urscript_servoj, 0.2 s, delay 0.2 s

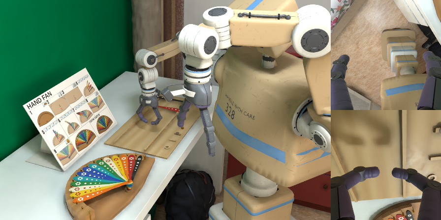R joints 97 105 -108 113 -78 -6 -24, 174 -559 787, 0 1 -100, -52 85 1, 19, tips 0 -18 130, 0 17 130. L joints 164 0 -143 83 -54 76 -108, 373 167 1169, 0 0 -100, 0 -100 0, 126, tips 0 75 146, 0 -74 147. Torso joints 439. Base. Camera 815 900 1678, -39 -80 -46, -90 44 0
servoj([1.6913, 1.8390, -1.8850, 1.9726, -1.3607, -0.1022, -0.4210]) # right
rq_move(217) # right
set_thumb([0.000, -0.018, 0.130]) # right
set_index([0.000, 0.017, 0.130]) # right
servoj([2.8616, 0.0049, -2.5026, 1.4561, -0.9351, 1.3338, -1.8784]) # left
rq_move(0) # left
set_thumb([0.000, 0.075, 0.146]) # left
set_index([0.000, -0.074, 0.147]) # left
set_torso([0.439])
set_base([0.000, 0.000, 0.0000])

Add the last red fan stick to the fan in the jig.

servoj([1.3912, 2.0284, -1.7544, 1.6980, -1.1866, 0.0444, -0.1860]) # right
set_thumb([0.000, -0.017, 0.130]) # right
servoj([2.8583, 0.0002, -2.5003, 1.4442, -0.9578, 1.3376, -1.9001]) # left
set_torso([0.437])
set_base([0.000, 0.000, -0.0002])
